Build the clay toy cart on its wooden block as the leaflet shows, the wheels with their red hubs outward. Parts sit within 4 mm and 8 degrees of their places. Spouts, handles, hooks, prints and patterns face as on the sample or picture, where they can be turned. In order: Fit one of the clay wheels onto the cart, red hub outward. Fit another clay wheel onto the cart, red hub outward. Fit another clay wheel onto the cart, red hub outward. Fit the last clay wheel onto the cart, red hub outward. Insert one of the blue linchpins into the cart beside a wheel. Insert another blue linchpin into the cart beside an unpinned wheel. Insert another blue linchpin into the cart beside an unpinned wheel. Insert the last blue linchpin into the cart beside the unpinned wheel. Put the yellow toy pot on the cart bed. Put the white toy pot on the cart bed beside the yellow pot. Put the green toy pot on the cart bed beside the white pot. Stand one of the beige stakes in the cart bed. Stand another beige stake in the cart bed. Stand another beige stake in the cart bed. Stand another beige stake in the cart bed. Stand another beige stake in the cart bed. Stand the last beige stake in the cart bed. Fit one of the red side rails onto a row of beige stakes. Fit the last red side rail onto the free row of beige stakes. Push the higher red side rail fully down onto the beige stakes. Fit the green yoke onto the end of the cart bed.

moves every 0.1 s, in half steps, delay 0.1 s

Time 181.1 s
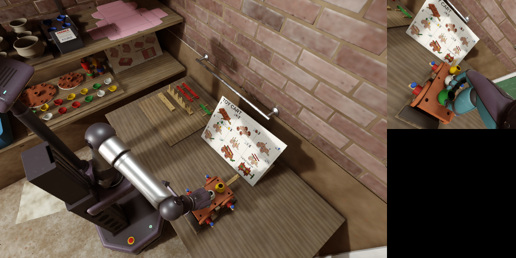C554 R510721317508600500580494559020t515528624i524563625m506564625r490543556l478542551e421648352

R498498499t500508498i500497499m500494497
Rt500503499i500499499m500498499
Rt500499500i500501500m500501500
Rt500497500i500504500m500503500
Rt500495500i500505500m500505500
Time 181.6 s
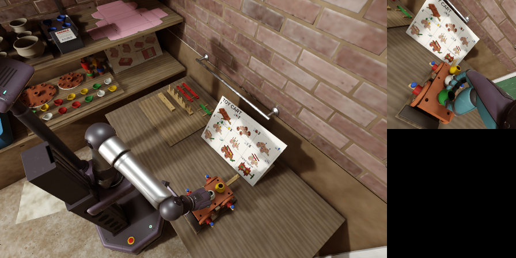C554 R510721317508600500580494559023t515527625i524564625m506565625r490543556l478542551e421648352

Rt500489500i500512500m500512500r500500503l501498503
Rt500492500i500509500m500509500r500499504l500499503
Rt500496500r500498507l501498505
Rm500501500r500499504l500499503
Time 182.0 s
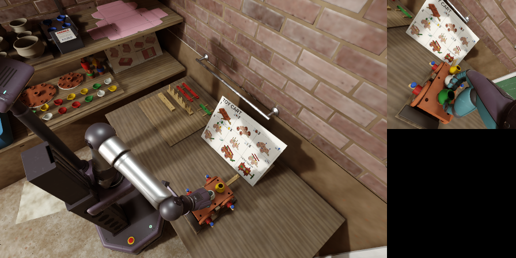C554 R510721317508600500580494559042t515518625i524575625m506575625r490542559l478541554e421648352

Rr500501504
R498496499r500500502l500500502
R498478499r500500502
R498458504
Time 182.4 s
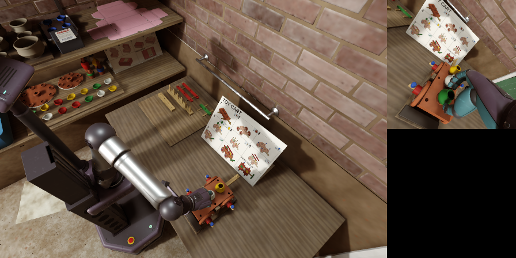C554 R510720317508600500580494559042t515518625i524575625m506576625r490541564l478540557e421648352

R497444516r500499501l500500502
R494446537r500499501
R492466571r500499501
R490494605501500503500r500500501l501499501
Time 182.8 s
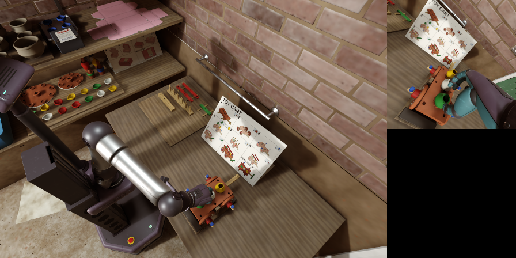C554 R509711322508600500580494559042t515518625i524575625m506576625r490540565l478540559e416646355

R488512626
R486520634
R486520634499500502500
R486520634
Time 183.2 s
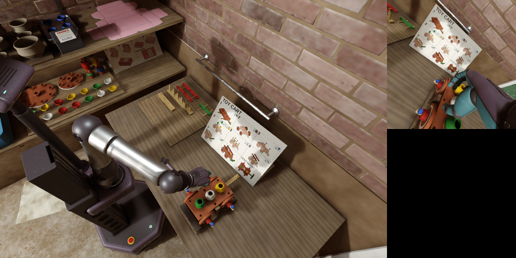C554 R507714345506600500580495559042t515518625i524575625m506576625r490540566l479539560e406644359

R487520632
R487520632
R487520632501500503500
R489520633
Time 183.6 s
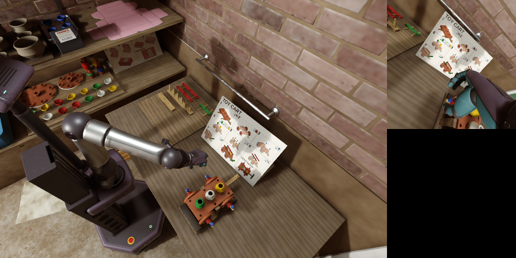C554 R506717365506600500580496559042t515518625i524575625m506576625r490540566l479539560e399643361

R489520633
R487520632
R487520632500500500500
R487520632
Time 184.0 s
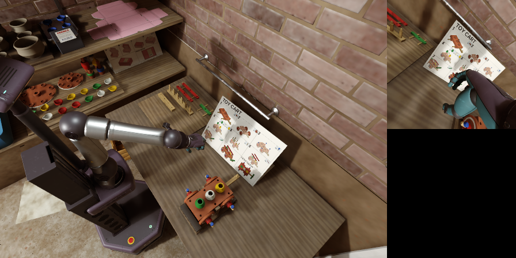C554 R504721389504600500581497559042t515518625i524575625m506576625r490540566l479539560e398643361

R487522632501500503500
R487520632
R487520632
R489520633
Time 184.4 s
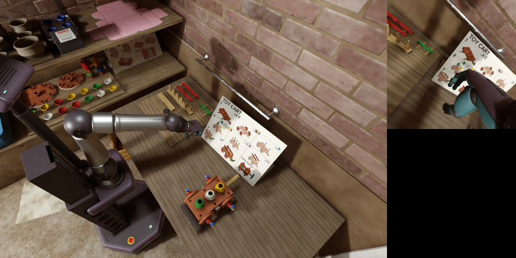C554 R502725413503600500581498559042t515518625i524575625m506576625r490540566l479539560e403644365

R487520632500500500500
R487520632501500503500
R487520632e536518566
R487520632
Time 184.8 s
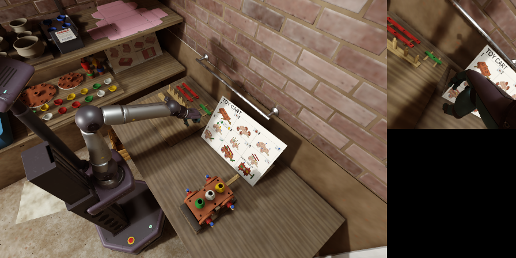C554 R500728436502600500581499559042t515518625i524575625m506576625r490540566l479539560e411646374

R487520632
R488518630500500500500
R489520629
R488522620501500503500
